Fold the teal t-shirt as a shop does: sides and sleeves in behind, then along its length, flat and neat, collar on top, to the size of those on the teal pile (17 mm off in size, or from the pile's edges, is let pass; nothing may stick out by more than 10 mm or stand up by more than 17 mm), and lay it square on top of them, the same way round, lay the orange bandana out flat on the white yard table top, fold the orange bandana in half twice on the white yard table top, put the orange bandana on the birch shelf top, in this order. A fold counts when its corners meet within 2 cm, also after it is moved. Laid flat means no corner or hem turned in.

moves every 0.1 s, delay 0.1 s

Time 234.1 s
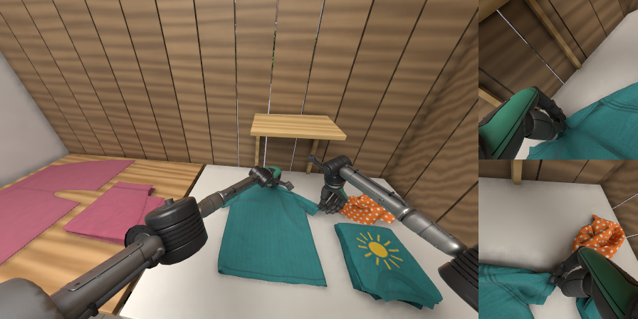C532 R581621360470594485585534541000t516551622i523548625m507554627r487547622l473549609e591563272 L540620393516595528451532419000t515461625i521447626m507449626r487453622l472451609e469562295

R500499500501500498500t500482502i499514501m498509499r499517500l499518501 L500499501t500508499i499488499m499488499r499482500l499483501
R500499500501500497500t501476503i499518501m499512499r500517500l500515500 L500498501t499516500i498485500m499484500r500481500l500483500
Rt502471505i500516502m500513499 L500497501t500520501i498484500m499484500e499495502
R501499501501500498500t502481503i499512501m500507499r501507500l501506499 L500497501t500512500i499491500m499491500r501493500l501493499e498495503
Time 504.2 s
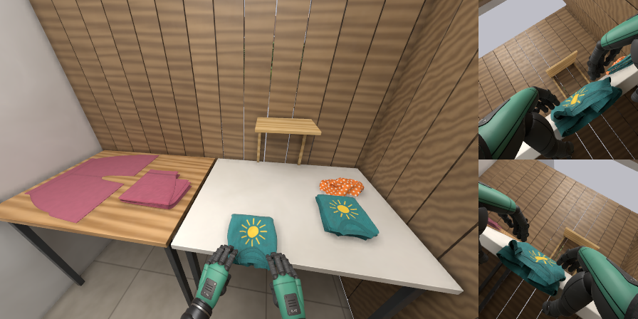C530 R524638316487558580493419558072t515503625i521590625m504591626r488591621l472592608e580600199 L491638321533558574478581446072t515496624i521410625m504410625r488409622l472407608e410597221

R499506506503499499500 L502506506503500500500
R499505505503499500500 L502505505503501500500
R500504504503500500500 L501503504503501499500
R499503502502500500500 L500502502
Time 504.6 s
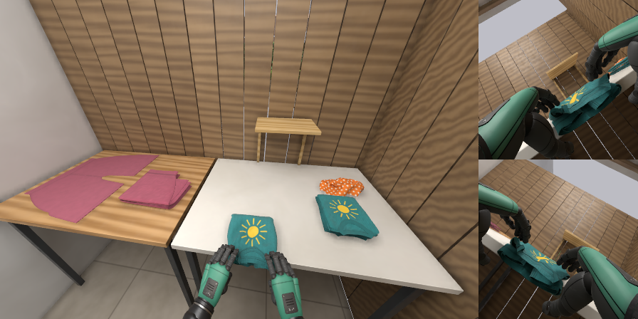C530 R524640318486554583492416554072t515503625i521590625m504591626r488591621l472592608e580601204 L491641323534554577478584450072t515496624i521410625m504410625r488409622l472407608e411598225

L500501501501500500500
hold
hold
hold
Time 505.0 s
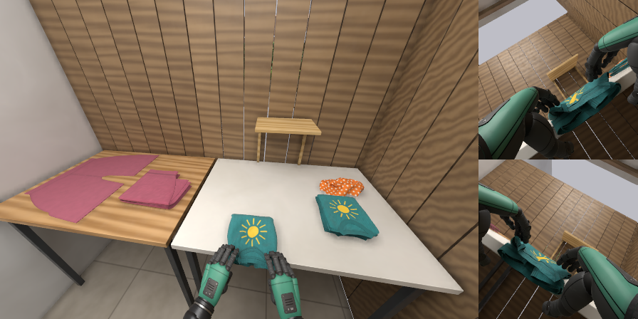C530 R524641319486553584492415552072t515503625i521590625m504591626r488591621l472592608e580601205 L491641324534553578478585452072t515496624i521410625m504410625r488409622l472407608e411599227

R501500504 L501499504
R501500508 L502499508
R501500511499500500500 L502499510499500500500
R501499510 L502499510
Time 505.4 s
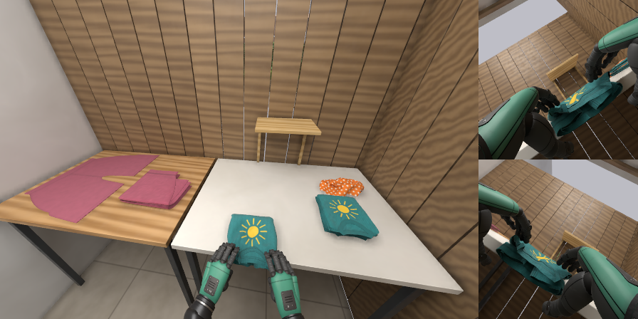C530 R524641321486553584492415552072t515503625i521590625m504591626r488591621l472592608e580602206 L492641326535553577478585452072t515496624i521410625m504410625r488409622l472407608e412599228

R501498509 L502497509
R501497509 L502496509
R501495509 L502494508
R501492508499500500500 L502493508499500501500
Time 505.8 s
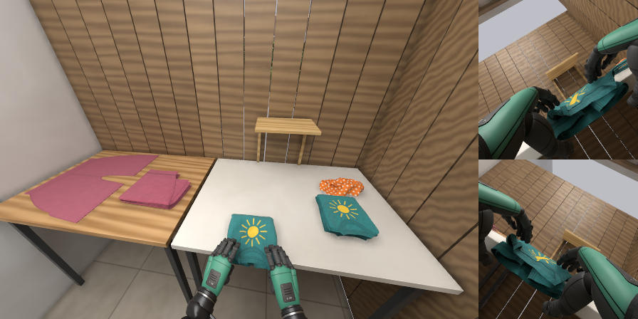C530 R524640325486554583492416553072t515503625i521590625m504591626r488591621l472592608e579602209 L493640330535554577478584451072t515496624i521410625m504410625r488409622l472407608e413600230

R500494505 L501494505
hold
hold
hold
hold
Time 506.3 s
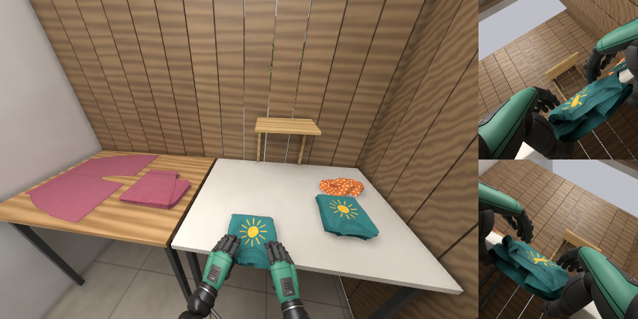C530 R525639326486554583492416554072t515503625i521590625m504591626r488591621l472592608e579603209 L493638331534555577478584450072t515496624i521410625m504410625r488409622l472407608e413600230

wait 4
Le496499506
Ri500498501r500499500 Lt500499500i500502500r500501500l500501500e493497511
R500498500499500500500t500504500i500494501m500495500r500495500l500495501 L500499500t500494500i500507500m500505500r500505500l500505501
R500496500498500500500i500495500 L500497501498500500500e496498503
R501496500497500500500t500504500m500495500r500495500l500495501 L500496500497500500500t500495500i500506500m500505500r500505500l500507501
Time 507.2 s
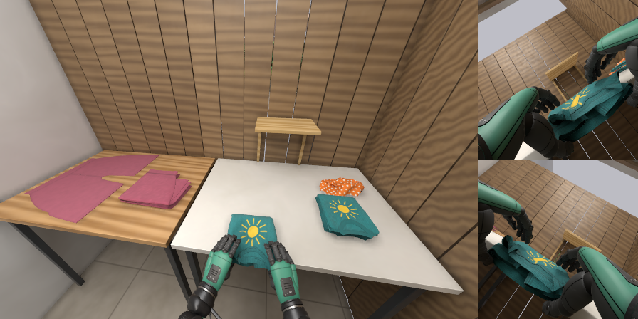C530 R525638326487555583492416554070t515504625i521588626m504590626r488589621l473591609e579602209 L493638331534555577478584450069t515495624i521412625m504411625r488411622l472409608e411599232

R501496500497500500500t500504500i500497500m500495500r500495500l500495500 L500495500496500500500t500495500i500506500m500505500r500505500l500506500
R501496501497500501500t500504500i500495500m500495500r500495500 L500495500497500501500i500506500m500505500r500505500l500505500
R500496501497500501500t500504500m500495500r500495500l500496500 L500496501497500501500t500496500i500505500m500505500r500505500l500505500
R501496501496500500500t500504500i500495500m500494500r500495500l500496500 L500496501496500501500t500496500i500505500m500505500r500505500l500505500
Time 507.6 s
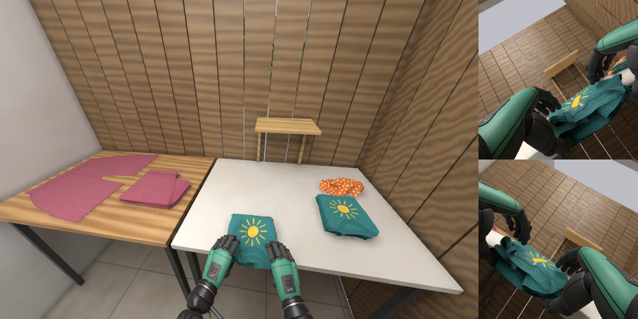C530 R525637326486558580492419558059t515509625i521583626m504583626r488583621l473583609e578603206 L493636331534558574477581446054t515488624i521421625m504418626r488418622l472418609e411599231

R500496501495500500500t500504500i500495500m500494500r500495500l500496500e486502488 L500497501495500501500t500496500i500504500m500505500r500505500l500505500
R500496500495500500500t500504500i500495500m500494500r500495500l500496500 L499496501495500501500t500496500i500504500m500505500r500505500l500505500
R500496500495500500500t500504500i500495500m500494500r500495500l500496500 L499497500495500501500t500496500i500504500m500505500r500505500l500505500
R501497501495500500500t500504500i500495500m500494500r500495500l500496500 L500496500495500501500t500496500i500504500m500505500r500505500l500505500
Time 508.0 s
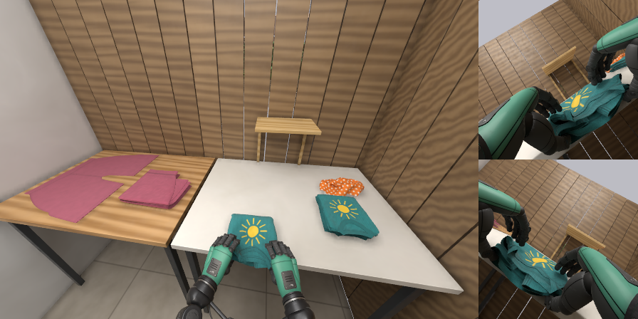C530 R525636326486563576492423563048t515513625i521576626m504576626r488577621l473578609e573603202 L493635332533563570476577441044t515484624i521426625m504424626r488424622l472424609e412599228

R501497501495500500500t500505500i500495500m500494500r500495500l500496500e478501490 L500497501495500501500t500496500i500504500m500506500r500505500l500505500
R502497501496500500500t500505500i500494500m500494500r500495500l500496500e484501493 L500497502496500501500t500496500i500504500m500505500r500505500l500505500
R501497501496500500500t500505500i500494500m500494500r500495500l500496500e493500497 L499498502496500501500t500495500i500504500m500506500r500505500l500505500
R501498502496500501500t500505500i500494500m500494500r500495500l500496500e506500503 L500499501496500501500t500495500i500504500m500506500r500505500l500505500e503501498
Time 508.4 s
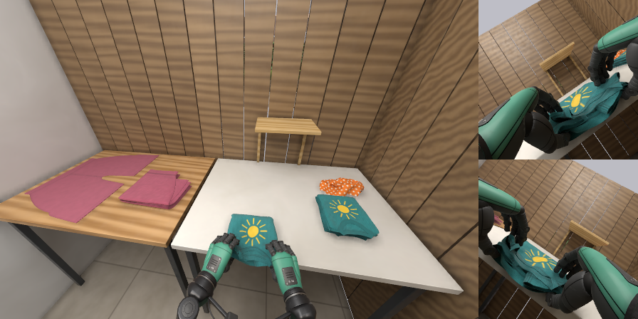C530 R525635327486568572492427568036t515518625i521570626m504568626r488570621l473573609e565604199 L493635332532568566475573436034t515480624i521431625m504431626r488430622l472430609e415600224

R500498502496500501500t500505500i501494500m500494500r500495500l500495500e518499509 L500498502496500501500t500495500i500504500m500506500r500505500l500505500e498500503
R501500501496500500500t500506500i501494500m500494500r500495500l500495500e523499511 L500499502496500501500t500495500i500504500m500506500r500505500l500505500
R501500501496499500500t500506500i500494500m500494500r500495500l500495500e523498512 L500500502496500501500t500495500i500504501m500506500r500505500l500505500
R501500501496499500500t500506500i500494500m500494500r500495500l500495500e517497509 L499501501496500501500t500495500i500504501m500506500r500505500l500505500
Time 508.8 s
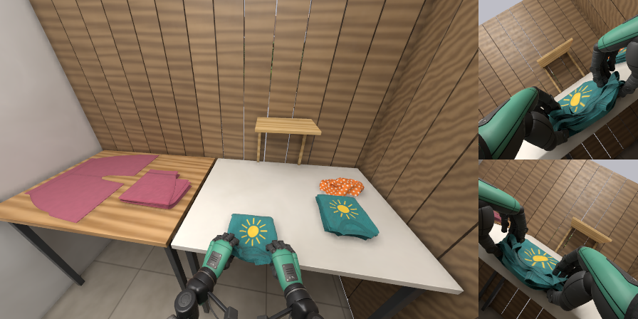C530 R526634327485572568493431572022t515524625i521562626m504561626r488564622l472568609e570604201 L493634332532572562474569432022t515474624i521436625m504438626r488436622l472436609e414600225

R501501500497500500500t499506500i500494500m500494500r500495500l500494500e510498506 Lt500495500i500505500m500506500r500505500l500505500
R500501499498500501500t499506499i500494499m500493499r500495500l500494500 L499501499498500500500t500495500i500507500m500506500r500505500l500505500
R500501499t500506500i500493500m500493499r500495500l500494500 Lt500495500i501507500m500506500r500505500l500505500
R501501499499500501500t500507500i500494500m500493499r500495500l500494500 L499501499499500499500t500494499i500507499m500506499r500505500l500505500
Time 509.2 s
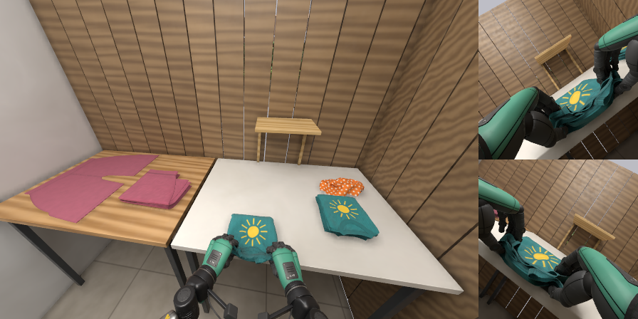C530 R526635327485575565493434575010t515530625i521556626m504554626r488558622l472561609e575603204 L492635332531575559474566430011t515469625i521442626m504445626r488442622l472443609e411599228

R501502499498500501500i500493499m500494499r500495500l500494500 L499502499499500499500t500494500i500508499m500507499r500505500l500505500
Rt501514496i499491497m501494497r500492500l500492500 L499502500498500499500t500493500i500507499m500506499r500505500l501505500
Rt503530489i498483493m501489495 Lt500497499i500507498r500505500
R500501500499500500500t505543479i497477489m502485492 L499500500499500500500t501485496i499508497m501506497r500505500
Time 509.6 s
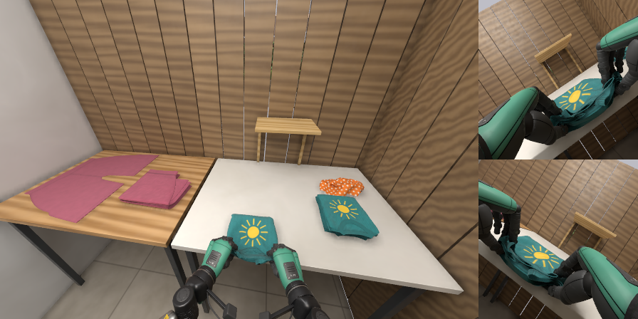C530 R526635327484576563493435576006t515530626i522551626m504551627r487551622l472553610e577602204 L492635332532576557474565428005t515468626i521447626m504449627r488449622l472449609e411599228

Rt505545478i496477489 Lt503469488i498515494m501511495l500501500
Rt506546477 L500500500t505455479i498520490m502513492
Ri496477488 Lt506454477i498522489m502514492
hold
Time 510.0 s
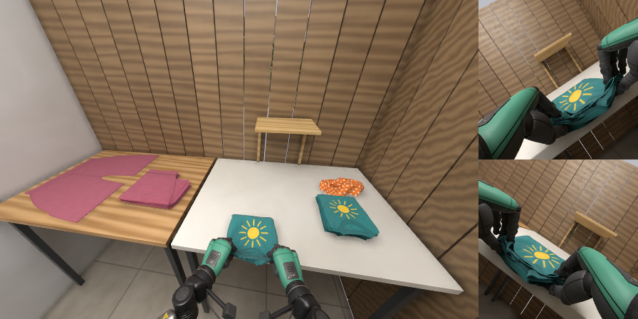C530 R526636327483576563493436576004t514531626i521549625m501550627r487547622l472549610e577602205 L492635332532576557474564428002t515467626i520450626m502451627r488453622l473451609e410598229

hold
hold
R501497500 L500498501
R501494501 L500495501
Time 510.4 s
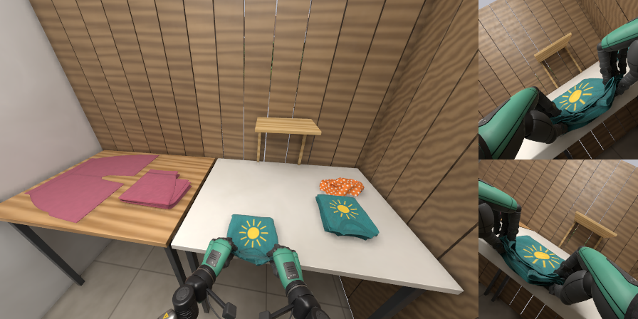C530 R526636327484576563493436576004t514532626i522550625m501551627r487547622l472549610e577602205 L492635332532576557474564428001t515466626i521449626m503451627r488453622l473451609e410598229

R501491502 L499491502
R501489503501500501500 L499489503
R501487504 L499486504501500500500
R501485505 L500484505
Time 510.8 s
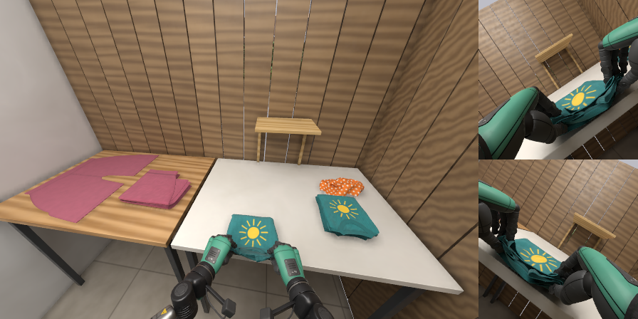C530 R526632327483576563494435576003t514532625i522550626m501551627r487547622l472549610e579602206 L492632333532576556474564428001t515466626i521449626m503451627r488453622l473451609e408597231

R501482506501500500500 L500482506501500499500
R501480507 L499481507501500499500
R502478508502500500500 L499479509
R502478510 L499478510502500500500
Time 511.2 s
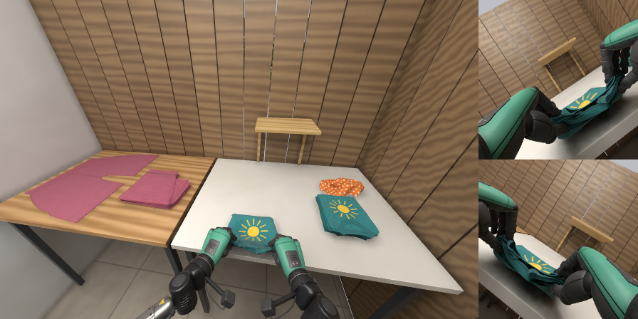C530 R527625330483575564494434575003t514532625i522550626m501551627r487547622l472549610e583601209 L492624335533575558475566429001t515466626i521449626m503451627r488453622l473451609e406596234

R502479511502500500500 L500478512
R502479513 L500479513502500499500
R502479515502500500500 L500479515
R501479516e507497520 L500480516e496494520
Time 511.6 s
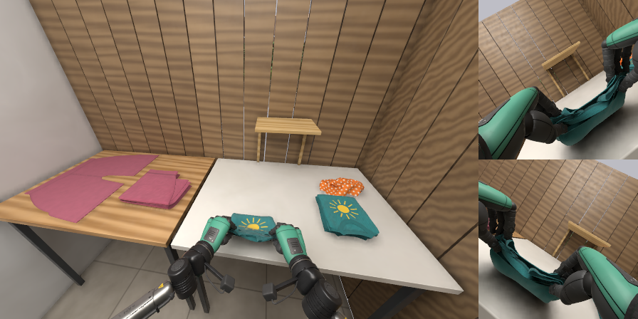C530 R527616335483574566494433574003t514532625i522550626m501551627r487547622l472549610e586600215 L492616340534573559476568430001t515466626i521449626m503450627r488453622l473451609e403594240

R501481517e506497521 L501480517501500500500e497494521
R502481518501500501500e505497521 L501481517502500500500e499495519
R502482518502501501500e503497520 L501481518502499499500e500496518
R502481518e502497519 L501482518e501495518
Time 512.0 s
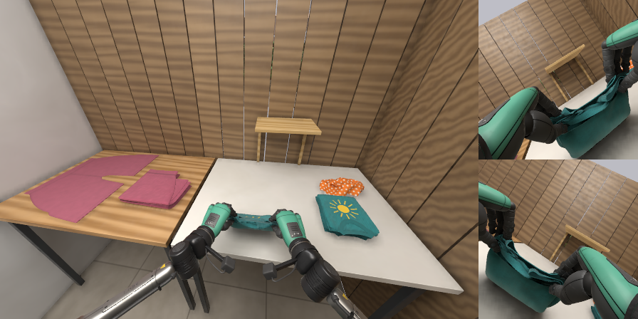C530 R528608342483572567494432573003t514532625i522550626m501551627r487547622l472549610e588599223 L492608347534572561476569432001t515466625i521449626m503450627r488453622l473451609e402592248

R501481518502500500500e501496519 L501482519501500499500
R502482519 L501482519502500500500
R502483520502500500500 L501483520502500500500
R502483521 L502483520502500499500
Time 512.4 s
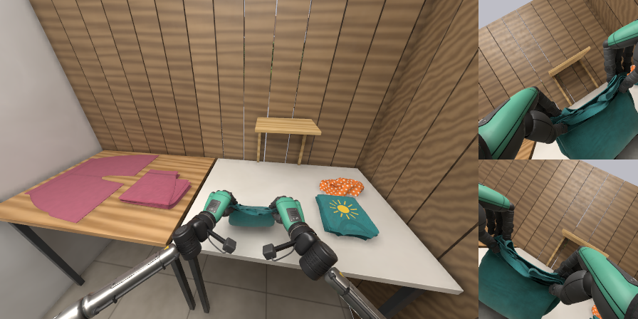C530 R529601350483571568495430571003t514532625i522550626m501551627r487547622l472549610e589597231 L493601355534571562477570433001t515466625i521449626m503450627r488453622l473451609e403590255

R502484521502500500500 L502483520
R502483520 L502483519501500499500
R502482516502500500500 L502482516
R502481512 L501481513502500500500
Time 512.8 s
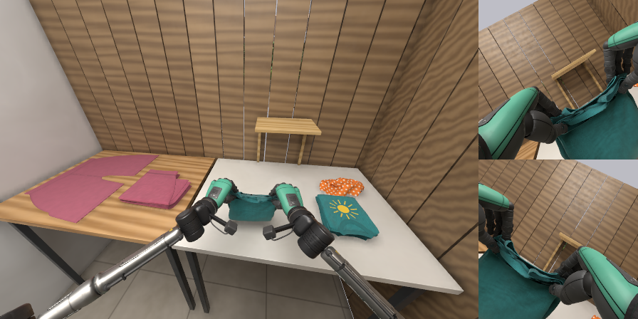C530 R529594358483569570495428570003t514532625i522550626m501551627r487547622l472549610e588595239 L493594363535569563477572434001t515466625i521449626m503450627r488453622l473451609e404588262

R502481509 L501479509
R501480507502501500500 L501479507502499499500
R501480505 L501481505
R501482504 L500483504
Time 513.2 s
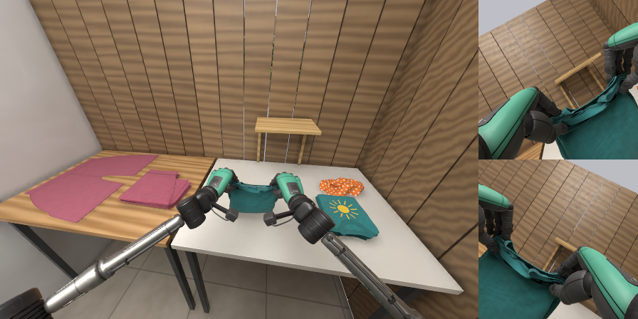C530 R530587362483568572496427568003t514532625i522550626m501551627r487547622l472549610e589593244 L494586367535568565478573435001t515466625i521449626m503450627r488453622l473451609e405586267

R501484503501500500500 L500484503501500500500
R500487502e505494506 L500486502e497493507
R500489501 L500489501
R500492500 L500492500
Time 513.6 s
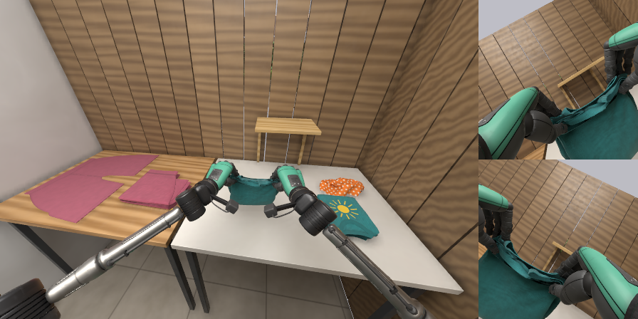C530 R530581363483567572496426567003t514532625i522551626m501551627r487547622l472549610e590591247 L494580368535567565478574436001t515466625i521449626m503450627r488453622l473451609e405584270

R500495499 L500496499
hold
L500499500501500499500
hold
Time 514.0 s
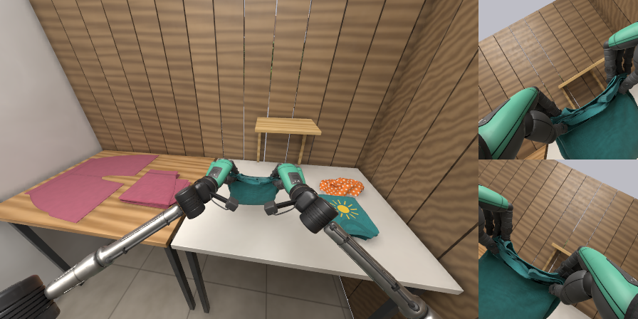C530 R530579363483567572496426567003t514532625i522551626m501551627r487547622l472549610e590590248 L494579368535567565478574436001t515466625i521449626m503450627r488453622l473451609e404582271

L500500500500500500500
hold
hold
hold
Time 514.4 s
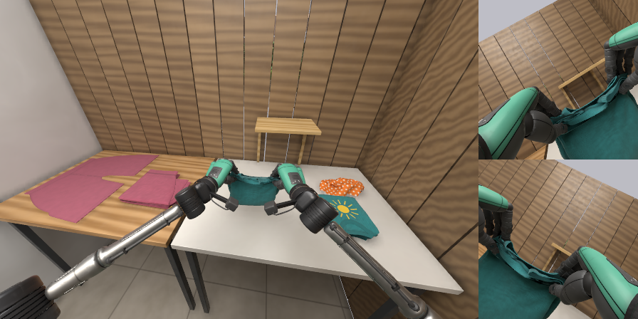C530 R530579363483567572496426567003t514532625i522551626m501551627r487547622l472549610e590590248 L494579368536567565479574436001t515466625i521449626m503450627r488453622l473451609e404583271

hold
hold
hold
hold
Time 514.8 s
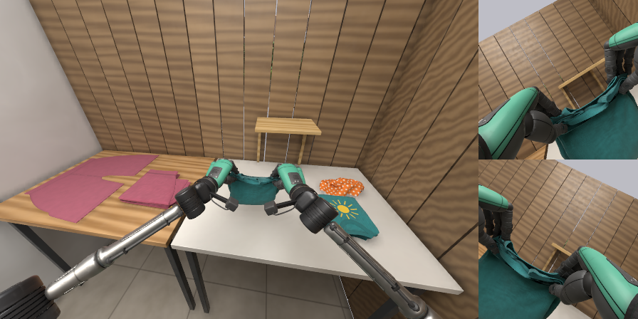C530 R530579363483567572496426567003t514532625i522551626m501551627r487547622l472549610e590590248 L494579368536567565479574436001t515466625i521449626m503450627r488453622l473451609e404583271

hold
hold
hold
hold
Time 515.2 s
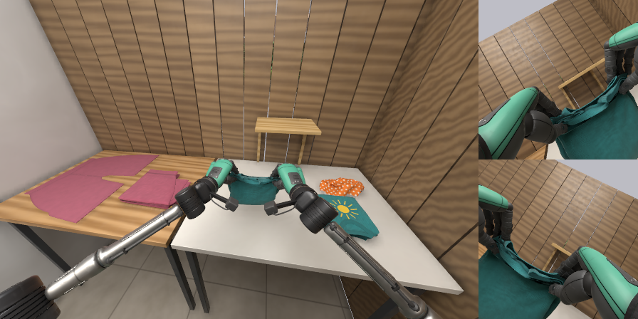C530 R530579363483567572496426567003t514532625i522551626m501551627r487547622l472549610e590590248 L494579368536567565479574436001t515466625i521449626m503450627r488453622l473451609e404583271

B501500499
B505498493
B512494483
B521490471
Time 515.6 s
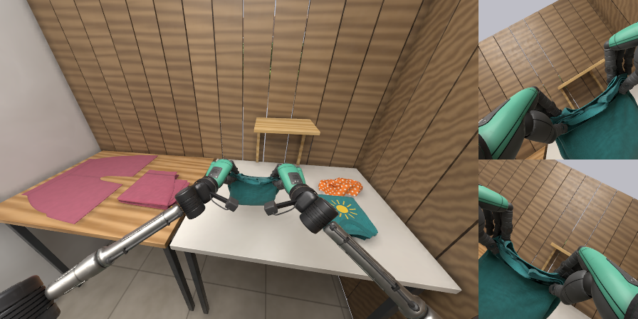C530 R530579363483567572496426567003t514532625i522551626m501551627r487547622l472549610e591590249 L494579368536566566479574436001t515466625i521449626m503450627r488453622l473451609e404583270

R504502503500500501500 B528487462
B534484454
B537481449
B539480445
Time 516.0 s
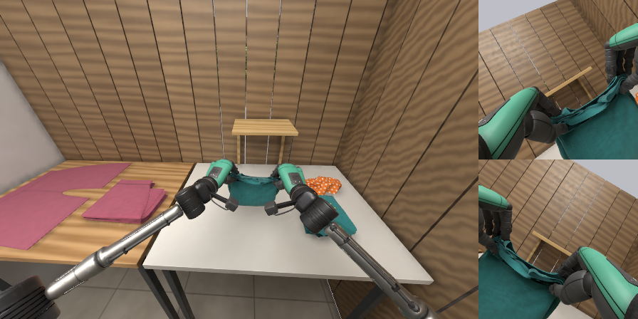C530 R530579363483567572496426567003t514532625i522551626m501551627r487547622l472549610e589590247 L494579368536567565479574436001t515466625i521449626m503450627r488453622l473451609e402583267

B539480445
B538481447
B535483452
B530486458
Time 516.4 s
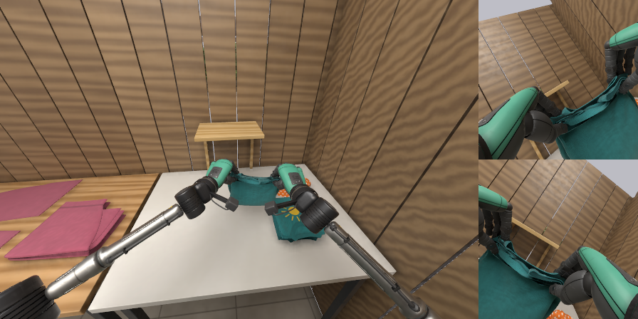C530 R530579363482567572496426567003t514532625i522550626m501551628r487547622l472549610e589590247 L494579368535567565479574436001t516466625i521449626m503451627r488453622l473451609e402583267

B524489467
B516492477
B508496489
hold
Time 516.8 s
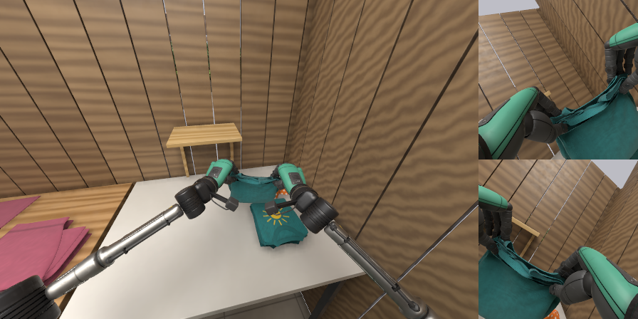C530 R530579363482567572496426567003t514532625i522550626m501551628r487548622l472549610e590590247 L494579368535567565479574436001t516466625i521449626m503451627r488453622l473451609e403583269

hold
hold
hold
hold
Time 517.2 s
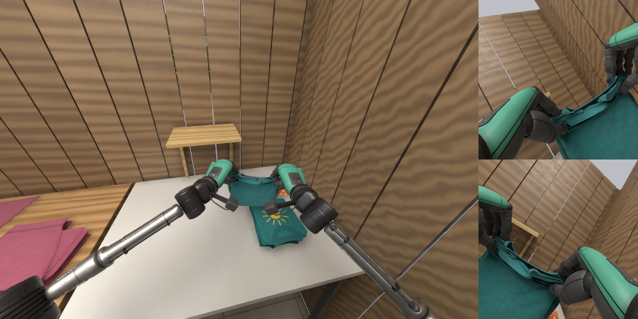C530 R530579363483567572496426567003t514532625i522550626m501551628r487548622l472549610e591590248 L494579368536567566479574436001t516466625i521449626m503451627r488453622l473451609e405583271

hold
hold
hold
hold
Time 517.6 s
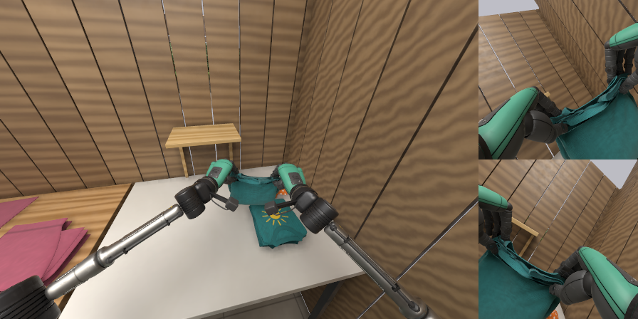C530 R530579363482567572496426567003t514532625i522550626m501551628r487548622l472549610e590590248 L494579368536567566479574436001t516466625i521449626m503451627r488453622l473451609e404583271

hold
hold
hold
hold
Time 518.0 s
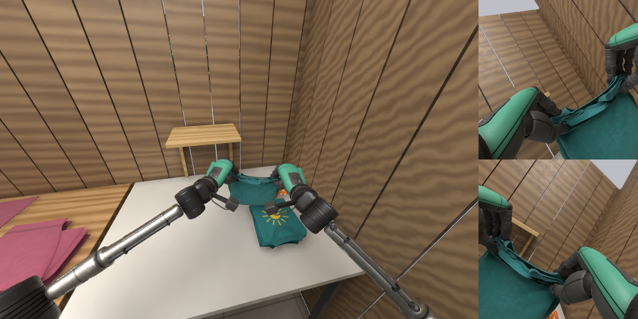C530 R530579363482567572496426567003t514532625i522550626m501551628r487548622l472549610e590590248 L494579368536567566479574436001t516466625i521449626m503451627r488453622l473451609e404583271

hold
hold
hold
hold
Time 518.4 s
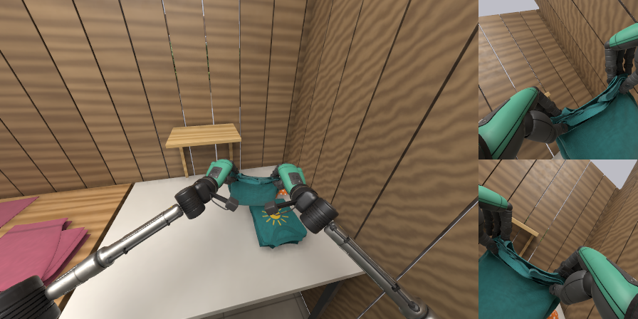C530 R530579363482567572496426567003t514532625i522550626m501551628r487548622l472549610e590590248 L494579368536567566479574436001t516466625i521449626m503451627r488453622l473451609e404583271

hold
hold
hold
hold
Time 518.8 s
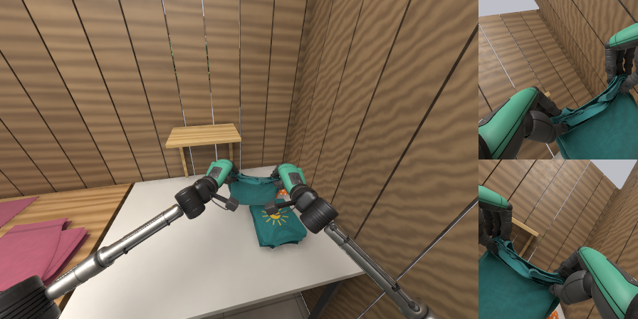C530 R530579363482567572496426567003t514532625i522550626m501551628r487548622l472549610e590590248 L494579368536567566479574436001t516466625i521449626m503451627r488453622l473451609e404583271

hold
R502500502 L502500501500499500500
R503500505500499500500 L503500503
R505500509501497500500 L506500506501498500500
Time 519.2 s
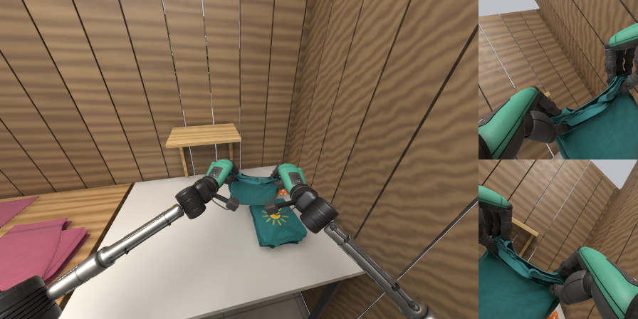C530 R531579364482567572496426567003t514532625i522550626m501551628r487548622l472549610e591590248 L495579368535567566479574436001t516466625i521449626m503451627r488453622l473451609e405583271

R507501511501496500500 L507500508501497500500
R510502514501496500500 L510501509501496500500
R511501516501496501500 L511502510501495500500
R511502518501495501500 L512503511501494500500
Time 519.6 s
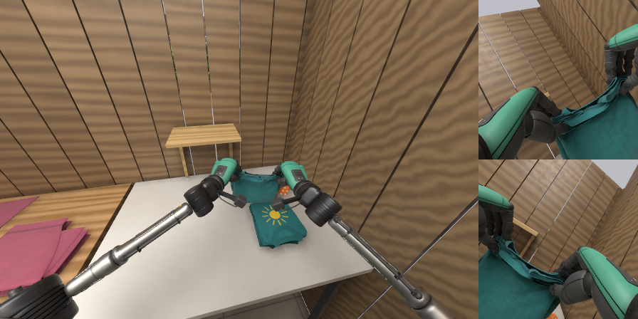C530 R533580368479566572492425566003t514532625i522550626m501551628r487548622l472549610e593588250 L498579372532566568482575436001t516466625i521448626m503451627r488453622l473451609e410585273

R512502518501494501500 L512503511501494500500
R512503518501494500500 L512503511502494500500
R512504517501495500500 L513504510502494499500
R512505516501495500500 L513505509501494499500
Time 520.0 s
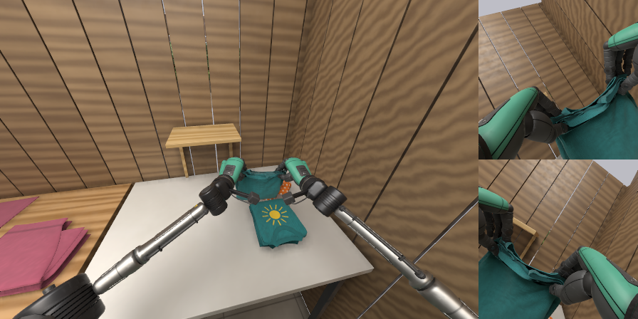C530 R538581376473565571488424564003t514532625i522550626m501551628r487547622l472549610e596582254 L502581376527565571487576436001t516466625i521448626m503451627r488453622l473451609e419589275

R512505516501495501500 L512505508501494499500
R512506515501494501500 L512506507502494500500
R512508515502494500500 L512508507502494500500
R512510514502494500500 L512510507501495500500
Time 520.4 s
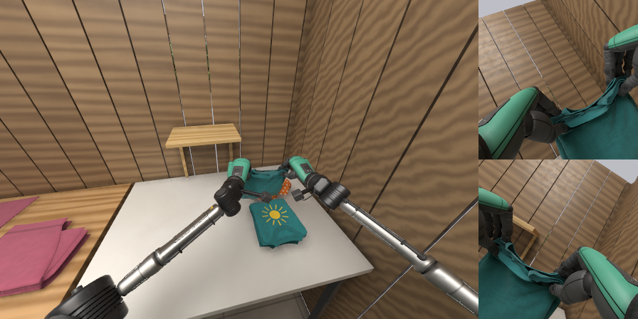C530 R542583382467564570484423562003t514532625i522551626m501551628r487547622l472549610e599576258 L507583380521563575493577437001t516466625i521448626m503450627r488453622l473451609e430592275

R512511514501495500500 L512510507501495500500e520502502
R512512513501495501500 L511511506501494500500e519501503
R511513512501495501500 L511511505501494500500e515498505
R509513510501496500500 L509511504501495499500e511497506
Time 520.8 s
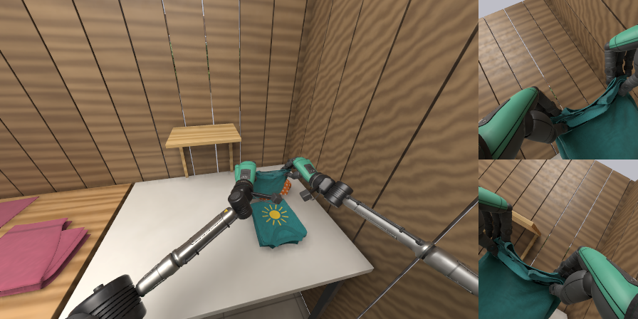C530 R547588388461562568480422559003t514533625i522551626m501551628r487547622l472549610e600570263 L511588383515562577498578437001t516466625i521448626m503450627r488453622l473451609e438593276

R508509508501497500500 L507508504501496499500e508496505
R506508506500497500500 L505507502501497500500
R504504504 L504504501
R502503502500499500500 L502503500
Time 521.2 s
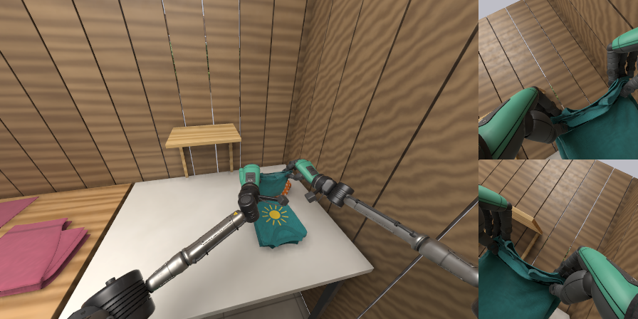C530 R550592391458561567477422558003t514533625i522551626m501551628r487547622l472549610e598566267 L514591384512561578502579438001t515465625i521448626m503450627r488453622l473451609e442592278

hold
hold
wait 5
R501502500 L501501500
R502504500 L502504500
